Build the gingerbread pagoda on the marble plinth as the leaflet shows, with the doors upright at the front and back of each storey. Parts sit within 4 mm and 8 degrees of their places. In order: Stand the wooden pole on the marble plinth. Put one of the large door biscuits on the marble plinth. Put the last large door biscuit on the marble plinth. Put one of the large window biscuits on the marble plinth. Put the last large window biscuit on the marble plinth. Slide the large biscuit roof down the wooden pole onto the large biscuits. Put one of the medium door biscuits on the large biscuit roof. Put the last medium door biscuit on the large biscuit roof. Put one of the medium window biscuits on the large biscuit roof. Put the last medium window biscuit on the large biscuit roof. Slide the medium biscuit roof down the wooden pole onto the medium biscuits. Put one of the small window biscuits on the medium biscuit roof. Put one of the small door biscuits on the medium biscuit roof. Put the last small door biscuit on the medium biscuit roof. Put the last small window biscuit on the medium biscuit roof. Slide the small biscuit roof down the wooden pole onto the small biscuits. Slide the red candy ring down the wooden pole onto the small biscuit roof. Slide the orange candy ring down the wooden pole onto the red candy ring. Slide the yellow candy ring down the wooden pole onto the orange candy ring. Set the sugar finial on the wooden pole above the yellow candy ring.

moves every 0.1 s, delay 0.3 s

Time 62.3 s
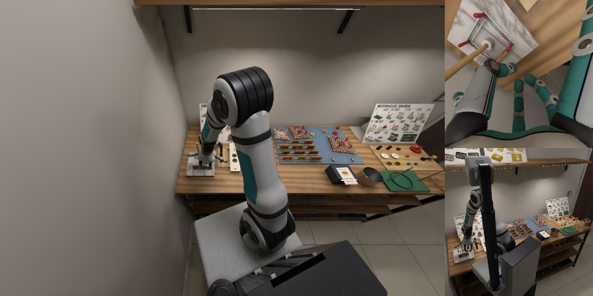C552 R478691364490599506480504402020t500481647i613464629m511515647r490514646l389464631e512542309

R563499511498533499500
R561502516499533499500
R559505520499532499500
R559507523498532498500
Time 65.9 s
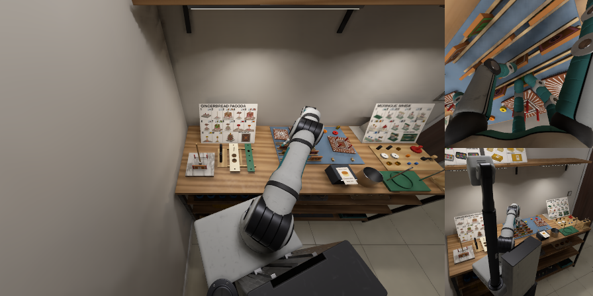C552 R630709422509599493500507600021t500481647i613464629m511515647r490514646l389464631e575606347

R499500498
hold
hold
hold
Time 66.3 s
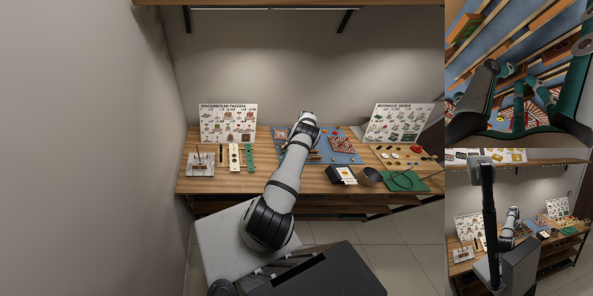C553 R630716421509599493500507600021t500481647i613464629m511515647r490514646l389464631e575611347

hold
R498499498
hold
hold
R499498499
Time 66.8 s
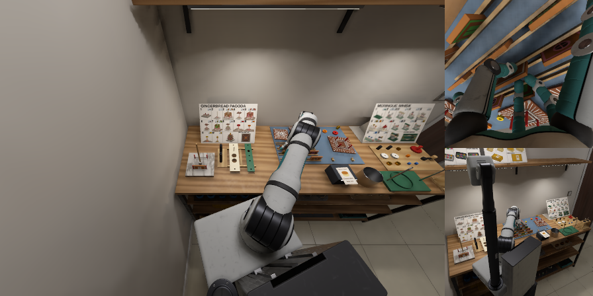C553 R630716421509599493500507600021t500481647i613464629m511515647r490514646l389464631e575611347

hold
Rt500502500m499499500r501499500l498500498
Rt500505500m497496500r503496500
Rt500505500
Rt500506500m497496500r503496500
Rt500506500m497495500r503496500
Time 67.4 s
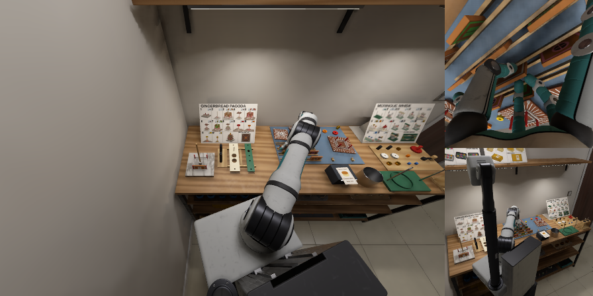C552 R629716421509599493500507600017t500483647i613464629m510514647r490513647l389464631e575610347

Rt500506500m497495500r503496500
Rt500502499m496495499r504495499
Rt500507496i499500501m496495496r504495496l498499498
Rt500514491i494502505m492490492r508490492l501500501
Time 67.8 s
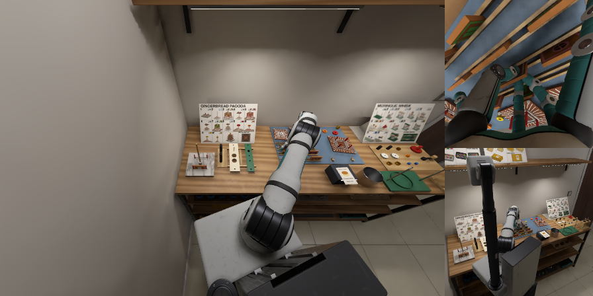C552 R629716421509599493500507600007t500489648i613464629m507510648r493510648l390464632e575610347

Rt500521486m489486488r511486488l504501503
Ri494502505l506502505
Ri494502505l507502505
Ri494502505l506502505
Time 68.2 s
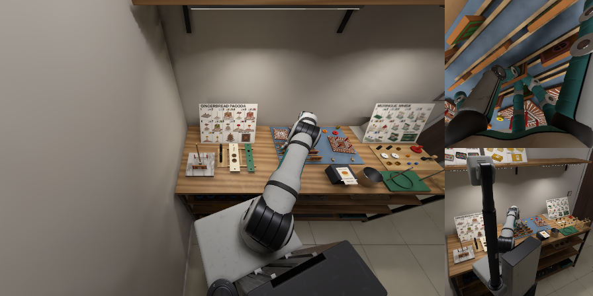C553 R629716421509599493500507600004t500490647i609465633m506508647r494508647l392465633e575610347

Ri494502504l506502504
Ri494502504l506502504
R499498499i493502504l503501502
R499491499i493502504l504501502
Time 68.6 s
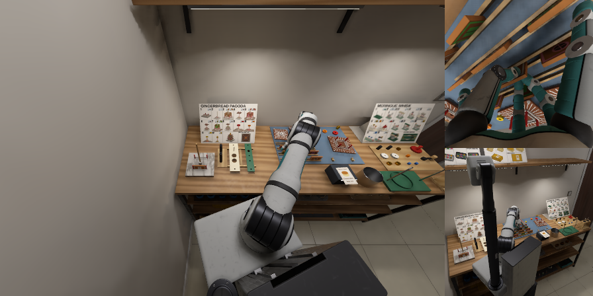C552 R629716421509599493500507600004t500491646i603467637m506508647r494508647l398467638e575610347

R499481498i493502504
R495468499501502500500i493502504
R489459499500505500500l503501502
R473455500500506500500l504501502
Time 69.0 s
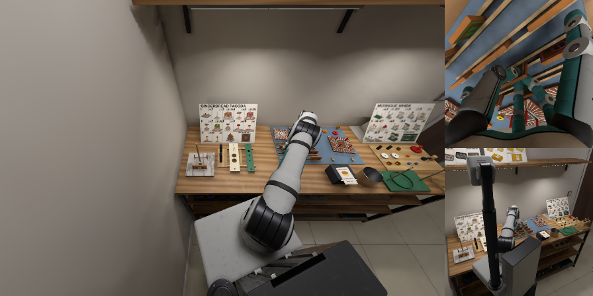C553 R629713421509599493500507600004t500491646i594469643m506508647r494508647l405469642e575608347

R456458501500506500500
R443466502500504500500
R437476502499503500500
R434485502l501501500
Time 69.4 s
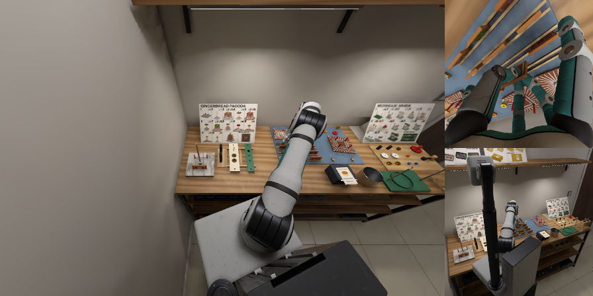C552 R621698422509599493507506600004t500491646i589471645m506508647r494508647l408470644e571595346

R433490502
R432493502500500500500
R432495502
R432498501
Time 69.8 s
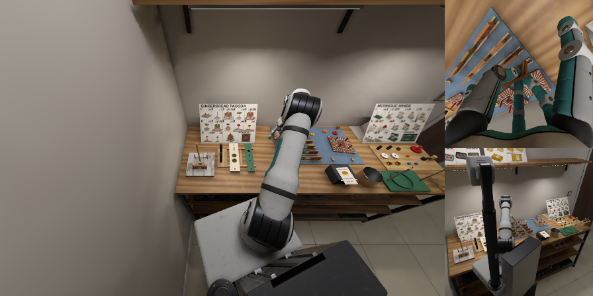C552 R591688423509599492510507599004t500491646i589471645m506508647r494508647l410471645e555577344

R433500501500499500500
R433501501
R433502500500499500500
R433502499500499500500
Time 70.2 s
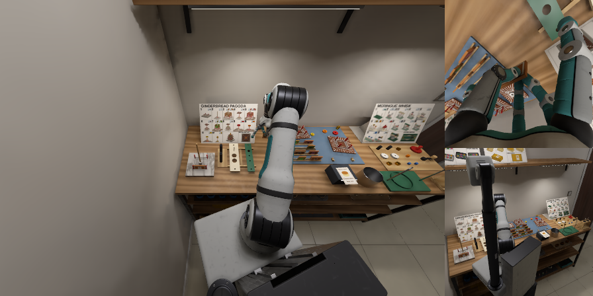C552 R563688424510599492510507599004t500491646i589471645m506508647r494508647l410471645e542571344

R433503499500498499500
R433503499
R433504499500498500500
R433504499500498500500
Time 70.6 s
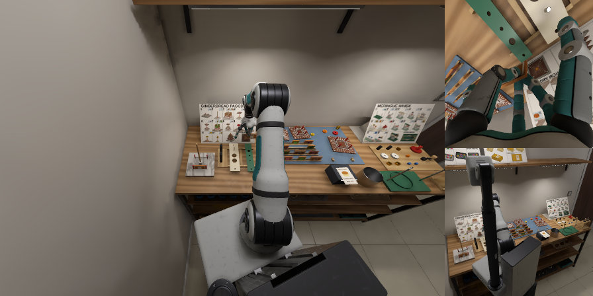C552 R534689425512599493508506599004t500491646i589471645m506508647r494508647l410471645e528570344

R433504498500498500500
R434505497500498500500
R436505495500498500500
R439506492
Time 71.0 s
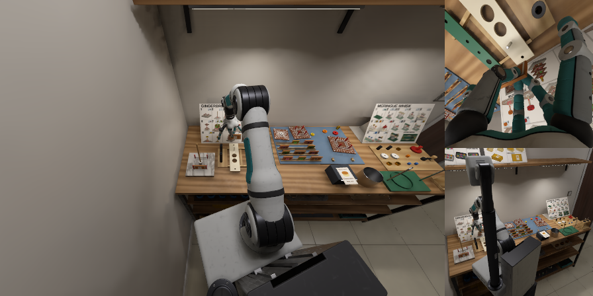C552 R505691424513599493505507600004t500491646i589471645m506508647r494508647l410471645e515573345

R443505489501499500500
R449506483501499499500
R454505480
R460506476500499500500
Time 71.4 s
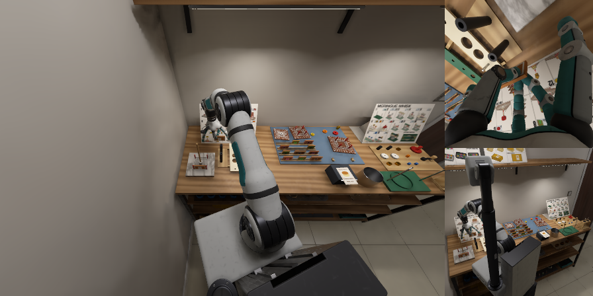C553 R479694421514599493503506600004t500491646i589471645m506508647r494508647l410471645e502578344

R466506473
R473506471501499500500
R478505471
R483504472500499500500
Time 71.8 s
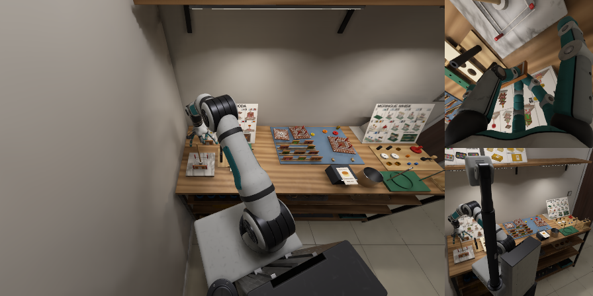C552 R461697412515599494502506600004t500491646i589471645m506508647r494508647l410471645e493579341

R487504474
R494503483
R499500493
hold
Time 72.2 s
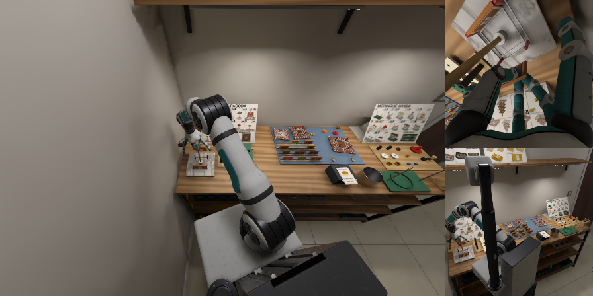C552 R453699402516599495501505600004t500491646i589471645m506508647r494508647l410471645e489576337

hold
hold
hold
hold
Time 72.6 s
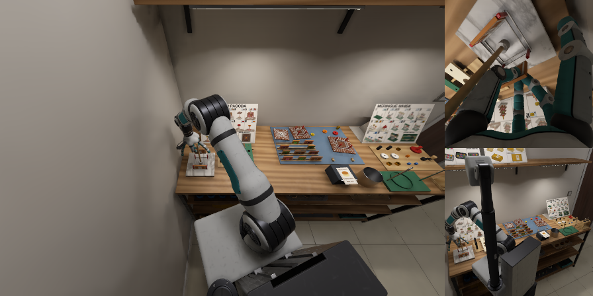C552 R452700399516599495501505600004t500491646i589471645m506508647r494508647l410471645e488575335

R503499500
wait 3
R501500499
R501502498
R502503497
R502503497
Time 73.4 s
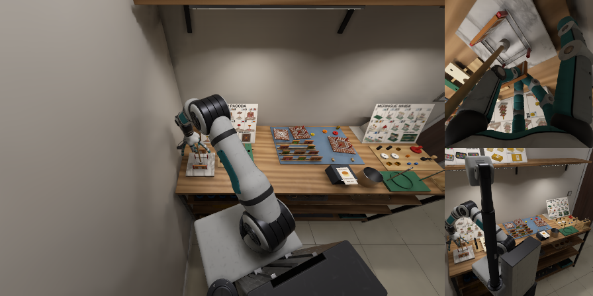C552 R453700399516599495501505600004t500491646i589471645m506508647r494508647l410471645e488575335

R502503498
R501502499
R501501500
R500500500
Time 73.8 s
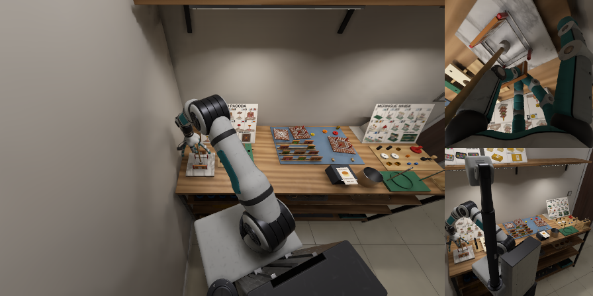C552 R453701398516599495501505600004t500491646i589471645m506508647r494508647l410471645e487575335

R500500499
R500501499
R501503499
R502504499500499501500
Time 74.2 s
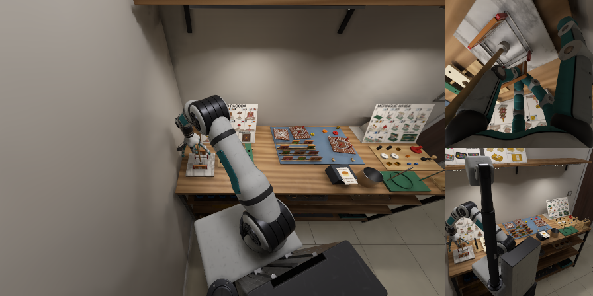C552 R452702398516599495501505600004t500491646i589471645m506508647r494508647l410471645e487576336

R502504499
R502505500501500502500
R502505500
R503504499500500501500
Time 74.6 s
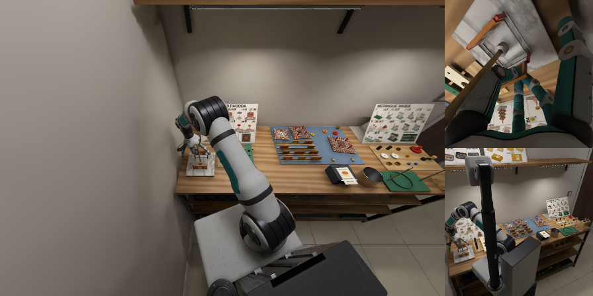C552 R453704398515599495500505600004t500491646i589471645m506508647r494508646l410471645e487577336

R502504499500500501500
R502505500
R502505500500500501500
R502505499
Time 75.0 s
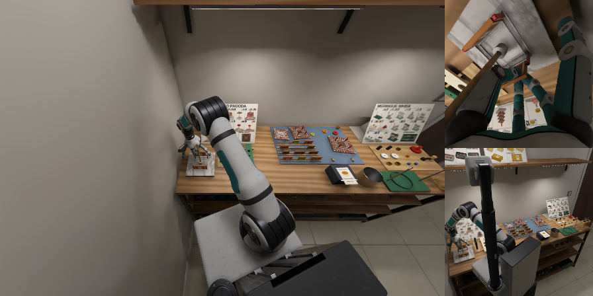C552 R453706398514599495500505600004t500491646i589471645m506508647r494508646l410471645e487577337

R501504499500500501500
R501505499
R501505500
R501505499
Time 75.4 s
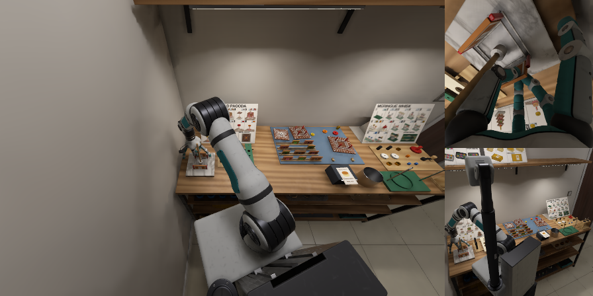C552 R453709398513599495500505600004t500491646i589471645m506508647r494508646l410471645e487579338

R501503499
R502503499500500501500
R502503500500500502500
R502503500
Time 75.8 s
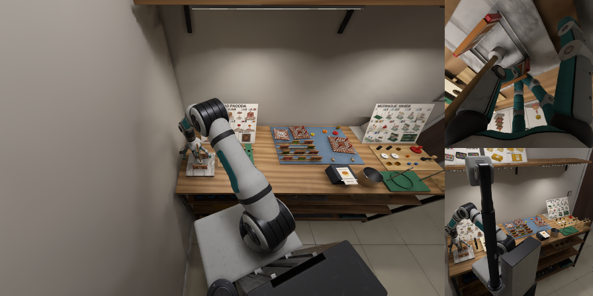C552 R453711398512599495500505600004t500491646i589471645m506508647r494508646l410471645e487580338

hold
hold
Rt500514491m492489492r508489492l501500500
Rt500505497m497496497r503496497l501500500
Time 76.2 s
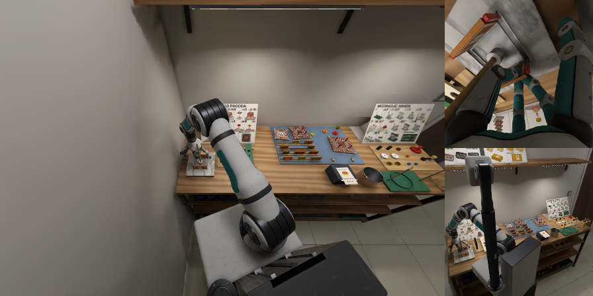C552 R453713398511599495500505600004t500491646i589471645m506508647r494508646l410471645e487581339

Rt500499500m500501500r500501500l499500500
Rl499500500
Rm500501500r500501500
Rt500500499m500501499r500501499
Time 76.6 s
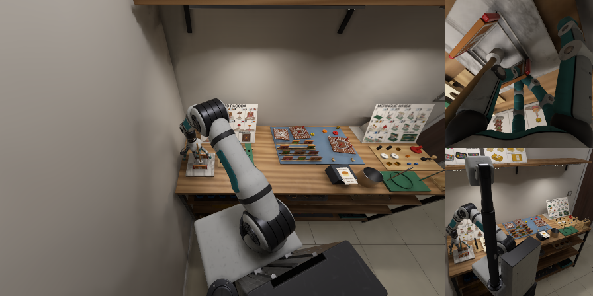C552 R453713398511599495500505600005t500490647i589471645m506509647r494508647l411471645e487581339

Rt500497499m502502499r498502499
Rt500493500i508497496m503504500r497505500l493497496
Rt500493500i513496492m503504500r497504500l485495491
Rt500496500i513496492l484495490
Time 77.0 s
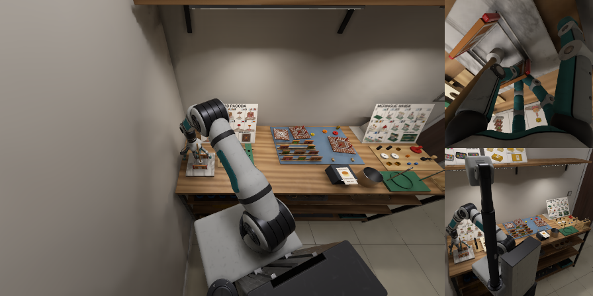C552 R453713398511599495500505600009t500488647i589471645m507510647r493510647l410471645e487581339

Rt500499500i512496491l486495490
Ri512496491l491497493
Rl494498495
Ri506498495
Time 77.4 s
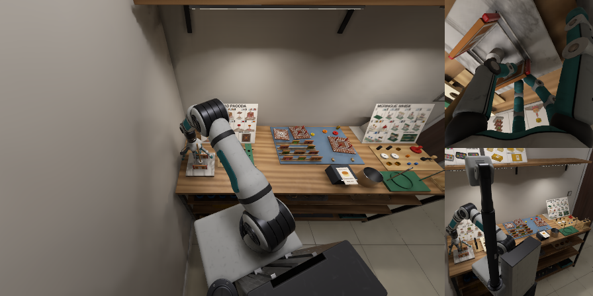C552 R453713398511599495500505600019t500482646i600467639m510514646r490514646l398467638e487581339

Rl498499498
R501497500r499501500
R501486500
R502473502
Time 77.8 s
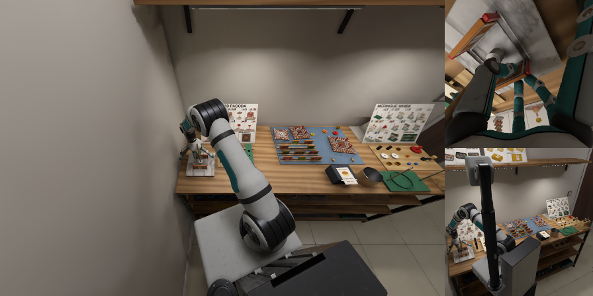C552 R453713398511599495500505600020t500482646i612463630m511514646r490514646l388464630e487581339

R503462510
R505457518
R512451525500501500500
R521449529500502500500
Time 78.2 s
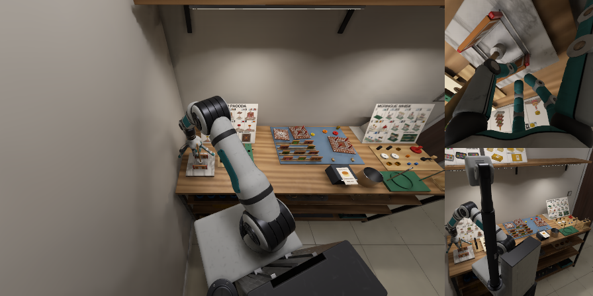C552 R453706399511599495500505600021t500482646i612463629m511514646r489515646l387463629e488577337

R535455529500503501500
R548467525500504500500
R559483519500505500500
R563498512500506500500
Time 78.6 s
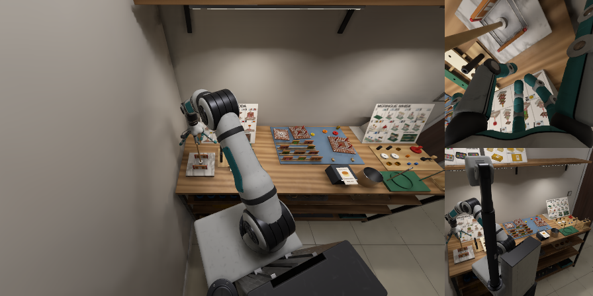C552 R462683412510599495503505600021t500482646i613463629m511514646r489515646l387463629e497570336

R565510507500507500500
R565516503500507500500
R566517501500506500500
R566515499500506500500
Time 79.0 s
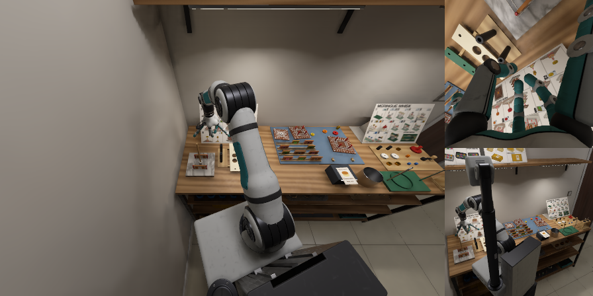C552 R487681418509599494511505599021t500482646i613463629m511514646r489515646l387463629e508566338

R566514497500505500500
R566513495500505500500
R566512493500504500500
R565511491
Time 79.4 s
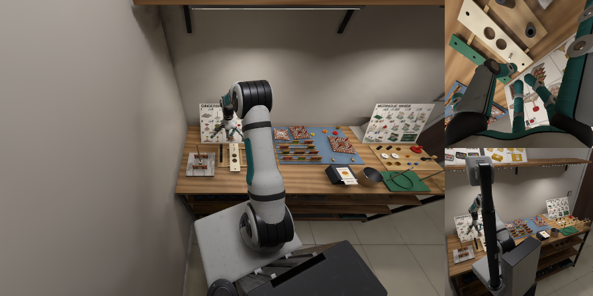C552 R515688418507599493520506598021t500482646i613463629m511514646r489515646l387463629e521566341

R565509489501501500500
R565507487
R565506487
R565506487
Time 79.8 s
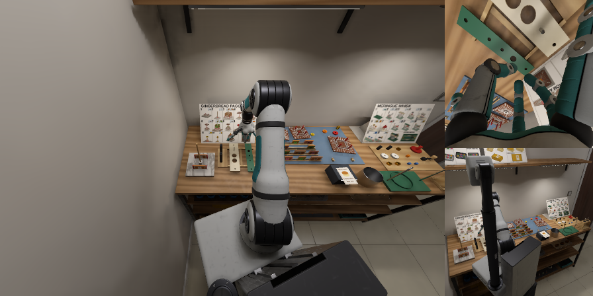C553 R542693415506600493524505597021t500482646i613463629m511514646r489515646l387463629e534565341

R565506487
R565506487500499499500
R565506488500498499500
R565506488500497500500
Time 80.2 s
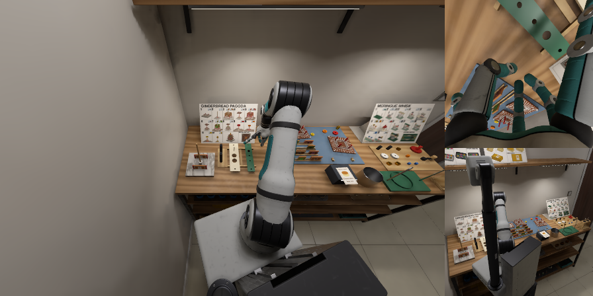C552 R570696410506600493524505597021t500482646i613463629m511514646r489515646l387463629e547567340

R563506489500496500500
R561506489500496499500
R558505490500496499500
R555504491500495499500
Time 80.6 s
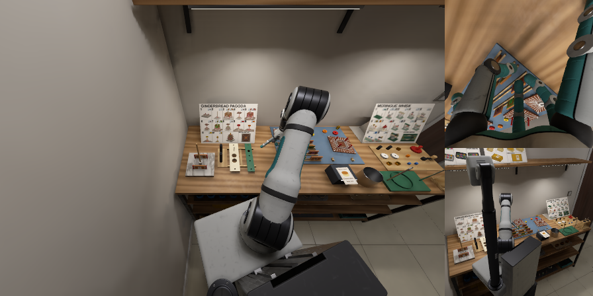C552 R594699406506600493520505598021t500482646i613463629m511514646r489515646l387463629e557570339

R552504491500495499500
R549504491500496499500
R547504492500496499500
R545504492500496499500
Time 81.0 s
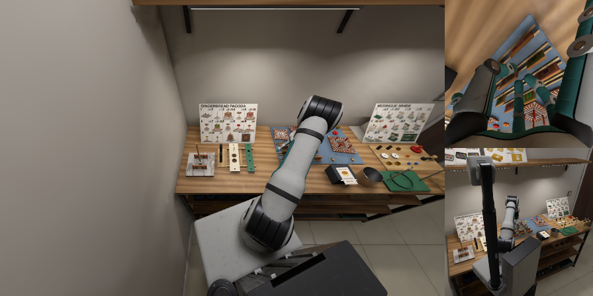C552 R619702402507600493513506599021t500482646i613463629m511514646r489515646l387463629e569577338

R543503492500495499500
R541503493500495499500
R538503494500496499500
R533503494499496499500
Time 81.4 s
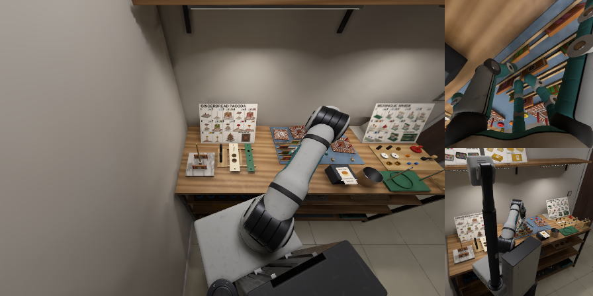C552 R641704399507599493506506600021t500482646i613463629m511514646r489515646l387463629e581588336

R519500495
R506499498
hold
hold
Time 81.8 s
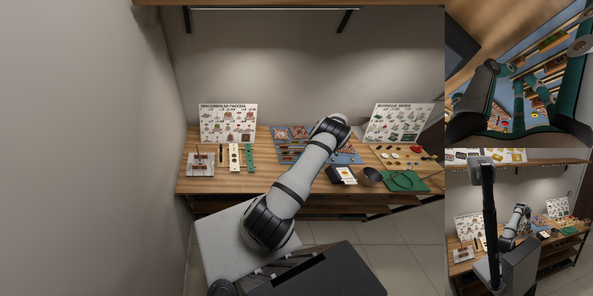C552 R654706397508599493501507600021t500482646i613463629m511514646r489515646l387463629e586596335

hold
hold
R498499499
R497499499
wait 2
